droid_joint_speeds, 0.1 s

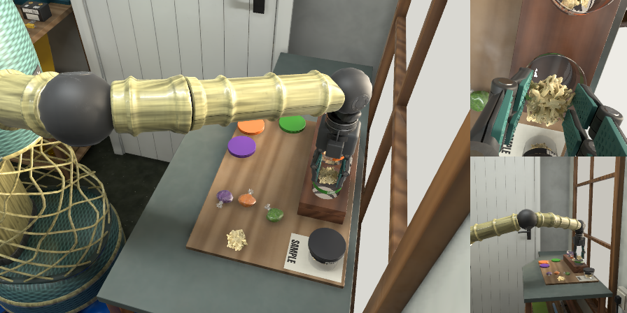R joints 112 34 55 61 117 79 -50, 961 -356 928, 1 0 -100, 93 -36 1, 44. Torso joints 532. Camera 711 -984 1631, 4 70 -71, 100 -5 1

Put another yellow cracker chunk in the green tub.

[-0.02, -0.04, -0.01, -0.03, 0.00, 0.00, 0.01, 0.65, 0.000]
